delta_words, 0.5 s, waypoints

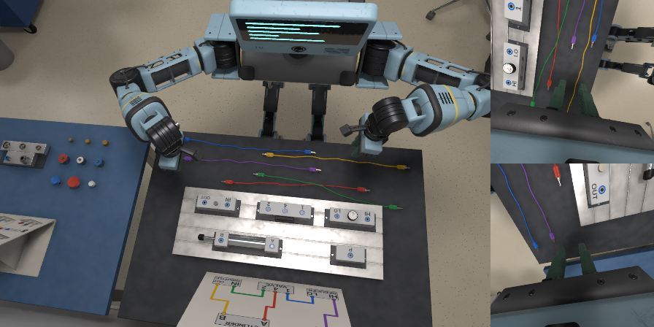R -296 989 408, -9 100 2, -13 1 -99, 25. L 247 983 432, -19 98 2, 13 1 99, 25. Base. Camera 1154, -8 92 37, 100 9 0

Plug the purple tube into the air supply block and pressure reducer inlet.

R left 3 down 45 away 59 tipaway 2 ccw 1 tipleft 21 L left 93 down 46 away 2 tipnear 4 tipright 31 B500500500
